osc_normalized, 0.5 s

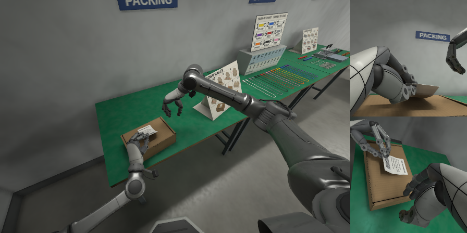R 620 -73 978, -9 -10 -99, 24 96 -12, 31, tips 15 27 134, 25 73 135, 6 75 135, -11 75 131. L 533 82 925, 87 -36 -34, -48 -44 -76, 0, tips 17 -42 133, 25 -53 135, 6 -56 135, -12 -55 130. Base. Head -8 45. Camera 136 -12 1449, 70 -10 -71, -14 -99 0

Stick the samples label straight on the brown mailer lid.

[0.032, 0.592, -0.085, -0.028, 0.061, 0.526, 0.39, 0.000, 0.000, 0.000, 0.000, 0.000, 0.000, 0.000, 0.000, 0.000, 0.001, -0.004, 0.000, -0.014, 0.001, -0.053, 0.000, 0.000, 0.000, 1.00, 0.000, 0.000, 0.000, 0.000, 0.000, 0.000, 0.002, -0.006, 0.006, 0.000, 0.000, 0.000, 0.000, 0.000, 0.000, 0.000, 0.000]
